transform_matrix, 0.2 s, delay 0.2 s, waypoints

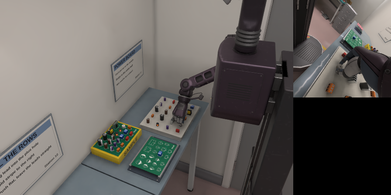R 282 -294 829, 0 0 -100, 14 99 0, 6, tips 13 26 104, 13 52 105, 6 37 55, -8 35 49, -18 34 45. Base. Camera 63 790 1792, 29 -76 -59, -94 -33 -3
matrix: -0.990 0.138 -0.001 0.282 0.138 0.990 -0.001 -0.294 0.000 -0.001 -1.000 0.829; gripper: 0.006; thumb: 0.013 0.026 0.104; index: 0.013 0.052 0.105; middle: 0.006 0.037 0.055; ring: -0.008 0.035 0.049; little: -0.018 0.034 0.045
base: 0.000 0.000 0.000

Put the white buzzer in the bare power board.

matrix: -0.989 0.148 -0.009 0.282 0.148 0.989 0.008 -0.294 0.010 0.007 -1.000 0.855; gripper: 0.000; thumb: 0.013 0.031 0.103; index: 0.013 0.047 0.104; ring: -0.008 0.034 0.050
